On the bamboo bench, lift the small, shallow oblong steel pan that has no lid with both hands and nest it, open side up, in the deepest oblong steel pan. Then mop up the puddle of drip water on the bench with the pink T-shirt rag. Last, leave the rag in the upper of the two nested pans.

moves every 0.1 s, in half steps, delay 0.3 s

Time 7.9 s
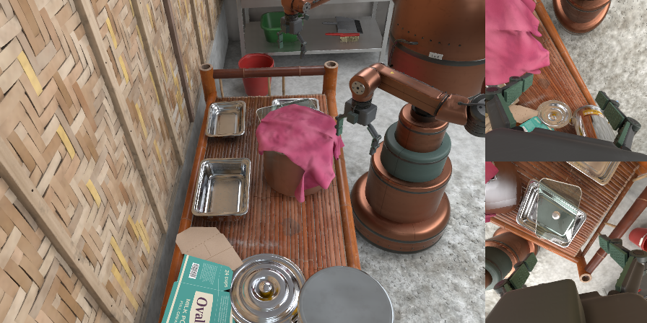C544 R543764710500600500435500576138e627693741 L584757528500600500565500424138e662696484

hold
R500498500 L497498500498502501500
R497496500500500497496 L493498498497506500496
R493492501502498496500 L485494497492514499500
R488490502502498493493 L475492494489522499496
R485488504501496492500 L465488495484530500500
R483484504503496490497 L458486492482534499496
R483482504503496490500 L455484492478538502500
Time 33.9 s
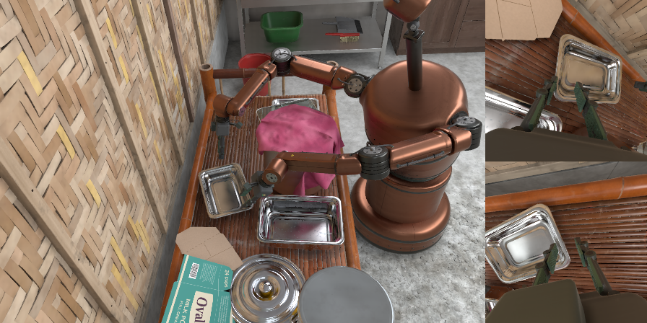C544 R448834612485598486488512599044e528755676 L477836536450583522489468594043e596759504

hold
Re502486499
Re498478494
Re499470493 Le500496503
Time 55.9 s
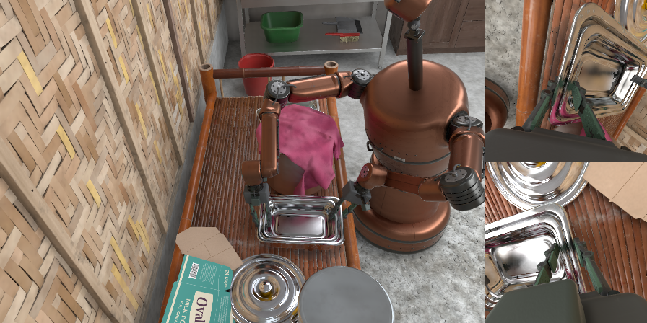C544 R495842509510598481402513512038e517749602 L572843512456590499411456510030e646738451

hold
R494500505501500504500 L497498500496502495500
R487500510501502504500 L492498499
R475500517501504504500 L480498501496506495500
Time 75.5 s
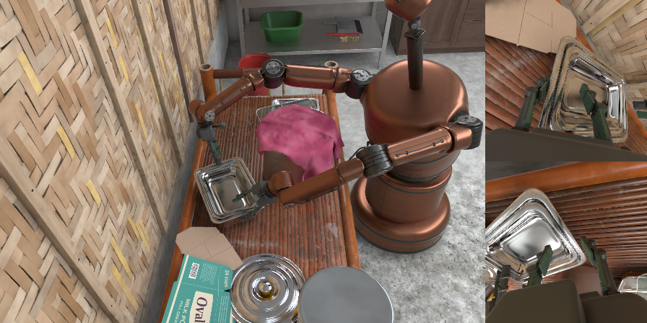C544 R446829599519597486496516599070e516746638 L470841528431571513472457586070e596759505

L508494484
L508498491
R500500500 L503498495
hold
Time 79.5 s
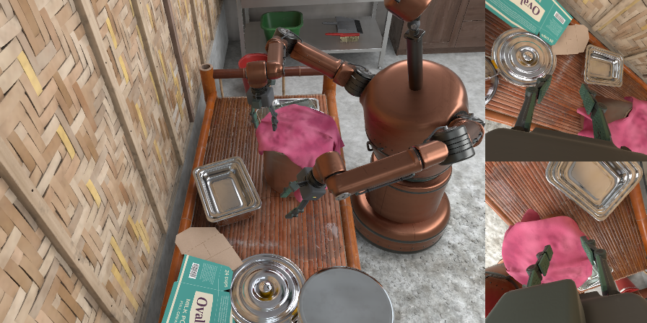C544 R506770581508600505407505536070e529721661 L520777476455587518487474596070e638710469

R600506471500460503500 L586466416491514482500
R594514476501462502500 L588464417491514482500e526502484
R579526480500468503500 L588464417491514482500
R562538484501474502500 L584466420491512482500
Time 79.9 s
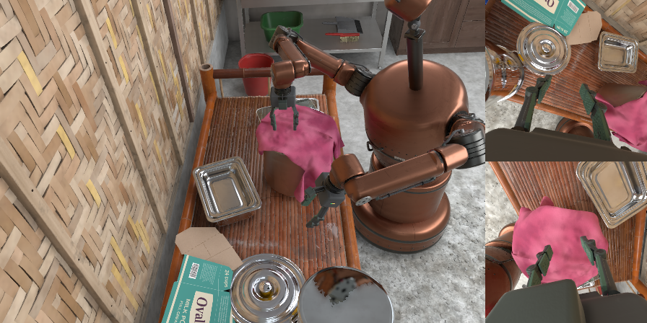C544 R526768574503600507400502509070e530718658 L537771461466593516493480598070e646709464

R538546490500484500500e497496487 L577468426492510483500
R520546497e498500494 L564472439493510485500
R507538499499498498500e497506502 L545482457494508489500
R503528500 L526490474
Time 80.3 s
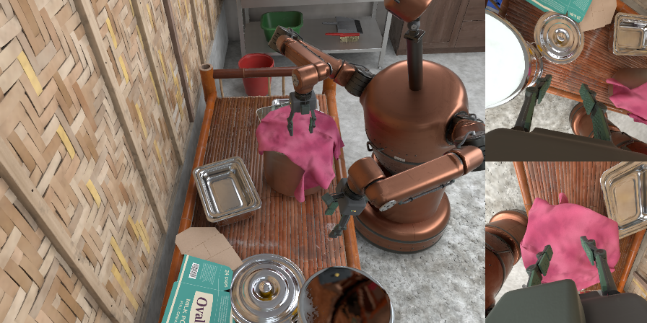C544 R541773570498600508401499487070e529716653 L553764446477596513499486599070e652709461

R500514500 L511496488498502497500
hold
hold
hold
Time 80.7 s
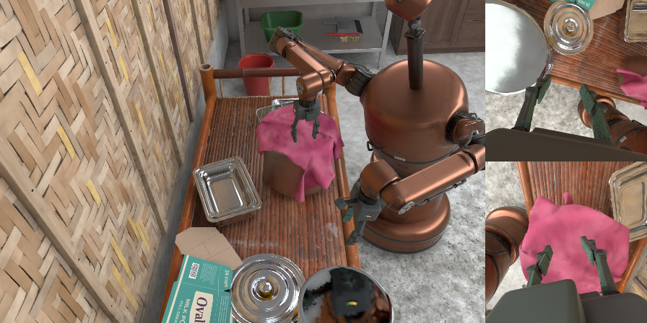C544 R544780570498600508401500483070e528717652 L562760437484598511504489599070e653708461

hold
hold
R501502502
R501506502
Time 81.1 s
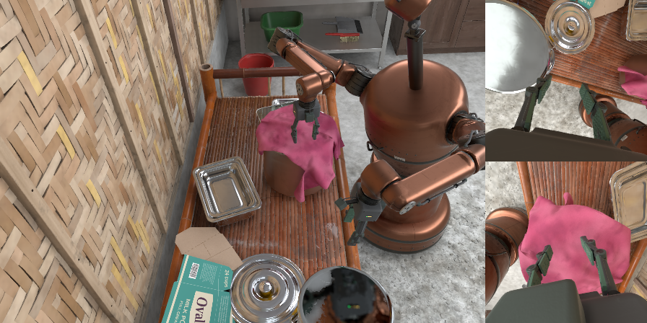C544 R544781570499600508401500483070e528717653 L563760436485598511504490599070e653708461

R501512502
R500512500
R500514500
R502512499
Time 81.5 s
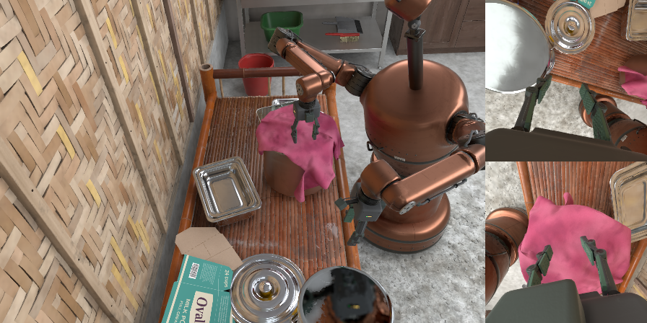C544 R544781570499600508401500484070e528717653 L563760436485598511504490599070e653708461

R503512500
R500512500
R500512500
R500512500
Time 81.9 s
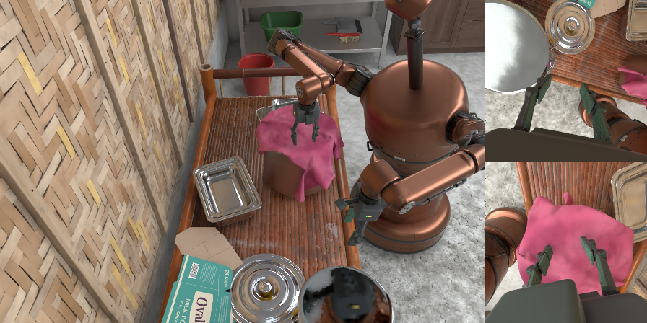C544 R544784570499600508401500484070e528718652 L563760436485598511504490599070e653708461

R501512502
R501514502
R501498502
hold
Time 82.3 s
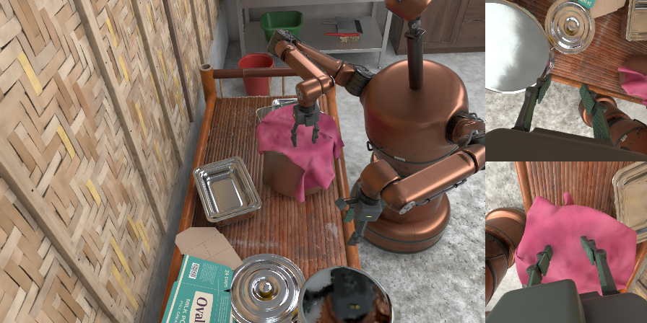C544 R544786569499600508401500484070e527719652 L563760436485598511504490599070e653708461

hold
R501500502
hold
hold
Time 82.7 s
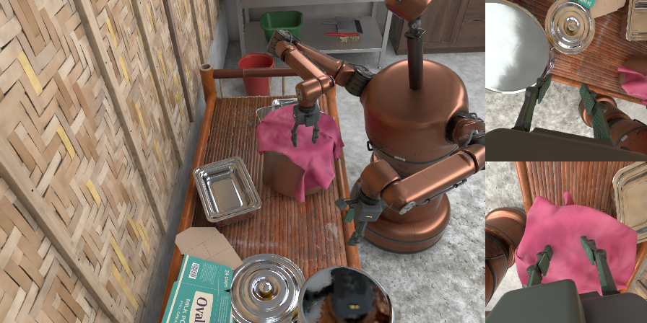C544 R544786569499600508401500483070e527719652 L562760436485598511504490599070e653708461

R500500500500500500490
R501502502500500500490
R501502502500500500490
R501502502500500500490
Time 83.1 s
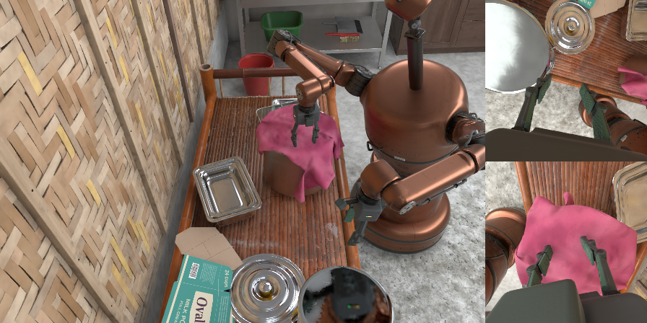C544 R544786570499600508401500484070e527719652 L563760436485598511504490599070e653708461

R498504501500500500493
hold
hold
hold
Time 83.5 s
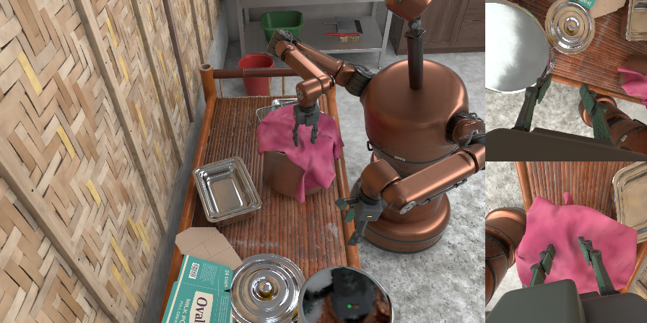C544 R544786570499600508401500484057e527719652 L563760436485598511504490599070e653708461

R501504502500500500490
R501504502500500500490
R501504502500500500490
hold
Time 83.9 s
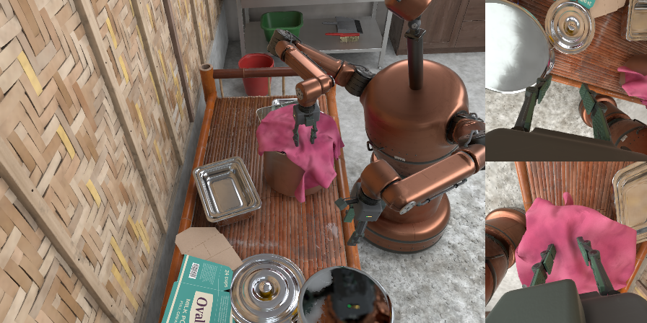C544 R544786569499600508401500484054e527719652 L563760436485598511504490599070e653708461

hold
hold
R500504503500500500490
R500504503500500500490
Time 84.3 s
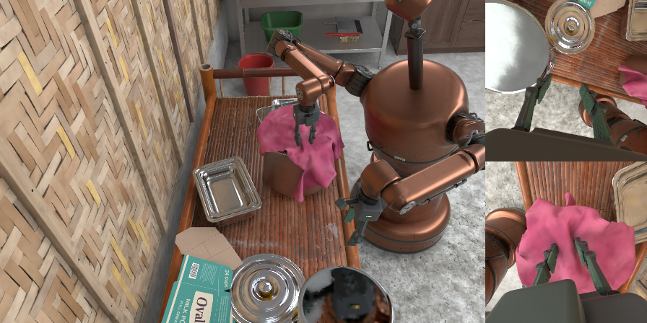C544 R544786569499600507401500484041e527719652 L563760436485598511504490599070e653708461

R501504502500500500490
hold
hold
hold
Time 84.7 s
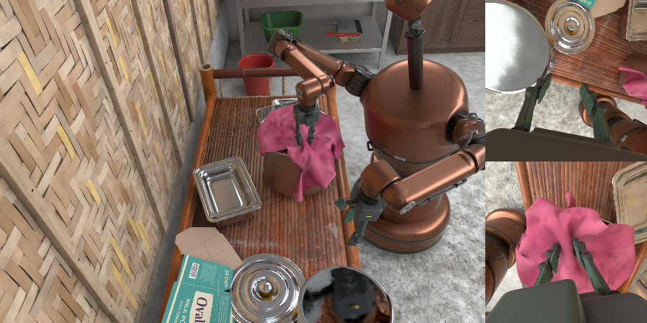C544 R544786570499600507401500484031e527719653 L563760436485598511504490599070e653708461

R501504502502498499490
R501504502502498499490
R501504502500500500490
R501504502500500500494
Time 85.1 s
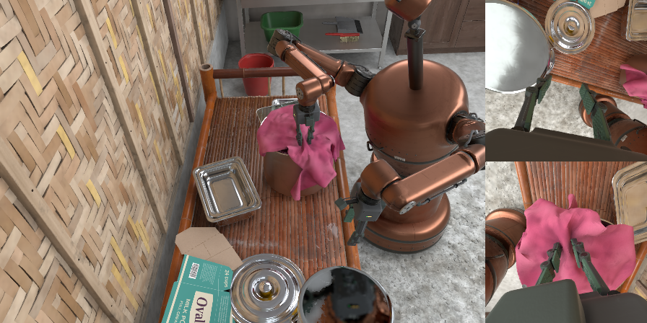C544 R544786570498600507401500484028e527719653 L563760436485598511504490599070e653708461

hold
hold
R500504503500500500494
R500504503500500500494
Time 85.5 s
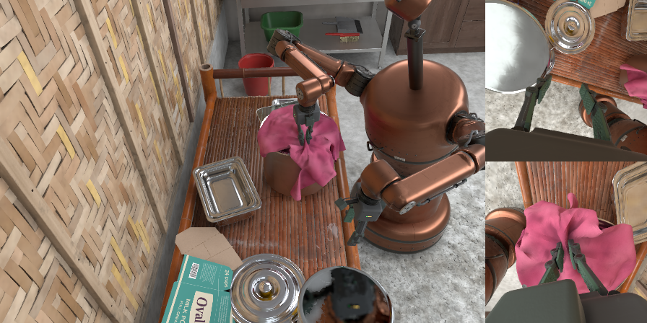C544 R544786570499600507401500483012e527719653 L563760436485598511504490599070e653708461

hold
R501502502500500500495
hold
R501504502
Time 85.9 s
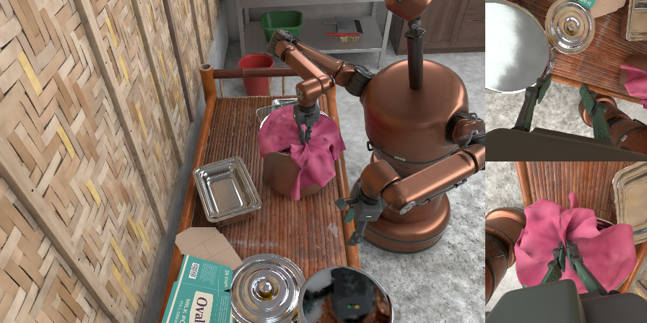C544 R544786570499600507401500483003e527719653 L563760436485598511504490599070e653708461

hold
hold
hold
hold
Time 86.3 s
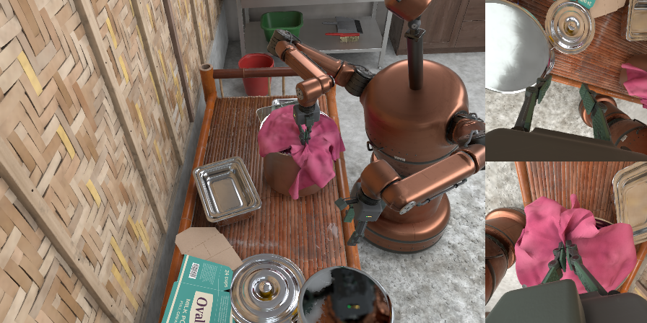C544 R544786570498600507401500483003e527719653 L563760436485598511504490599070e653708461

hold
hold
hold
hold
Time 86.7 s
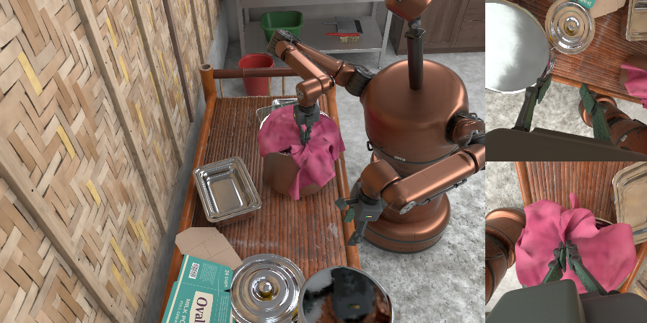C544 R544786570498600507401500483003e527719653 L563760436485598511504490599070e653708461

R502496499
R502484496
R501464492
R503444488
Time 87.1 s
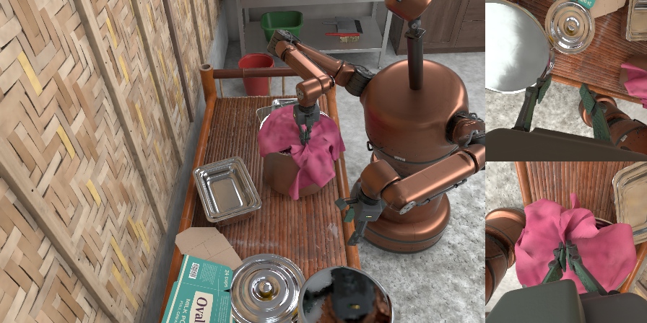C544 R544786570498600507401500483003e527719653 L563760436485598511504490599070e653708461

R502424480
R503410478
R503402475e511462466
R504398473e513458462
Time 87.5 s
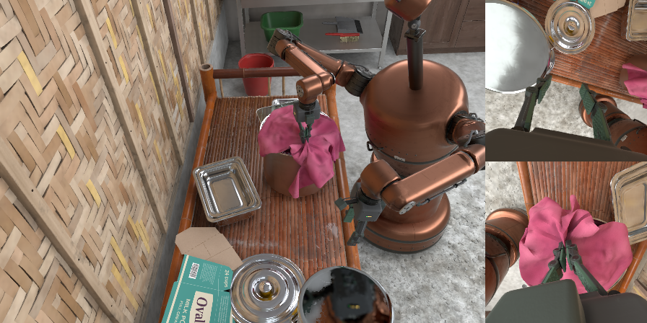C544 R544781568499600507401500483003e527718651 L563760436485598511504490599070e653708461

R505400471e513458459
R505404468501504502500
R507422454501508502500
R509440437500514500500
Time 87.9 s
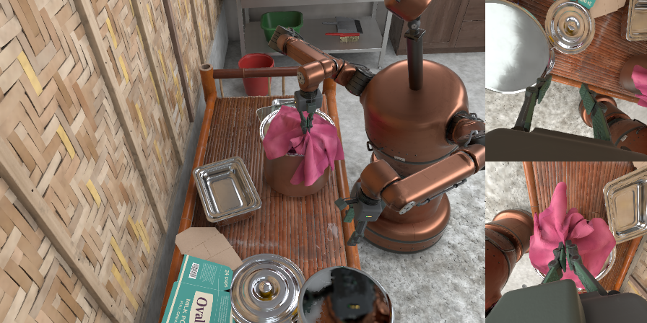C544 R544764564499600507401500483003e529711646 L563760436485598511504490599070e653708461

R511464414498522501500
R511482399498528504500e515472406
R514500386498534504500e520474397
R515506378497536505500e524480392
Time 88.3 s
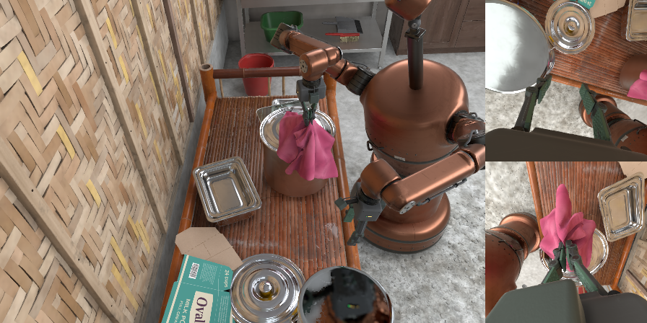C544 R545748555499600508401500488003e531704635 L563760436485598511504490599070e653708461

R516510375495538504500e527486389
R516510375495538504500e532490390
R515512378495538504500e538494393
R515512381495536504500e542500395
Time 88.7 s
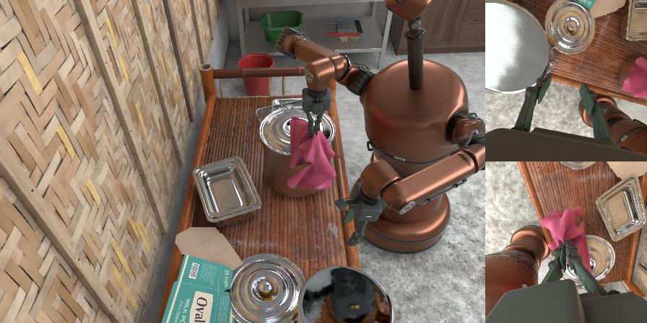C544 R548747535499600508400498508003e534700616 L563760436485598511504490599070e653708461

R513510398495532504500e540502409
R511508417495524504500
R506504444495518504500
R503502465497512502500
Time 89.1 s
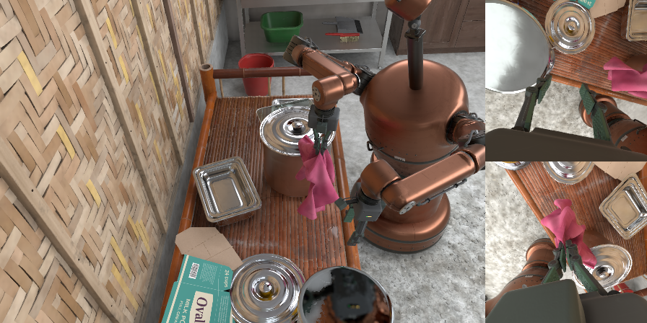C544 R550749512499600507405496531003e541699595 L563760436485598511504490599070e653708461

hold
R501500494
hold
R501498502
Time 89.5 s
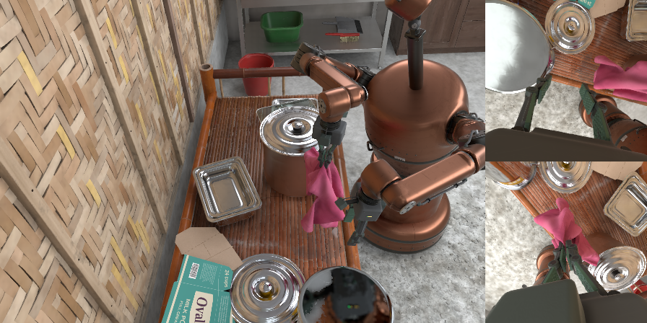C544 R552750499498600506410495544003e547699583 L563760436485598511504490599070e653708461

hold
hold
hold
hold
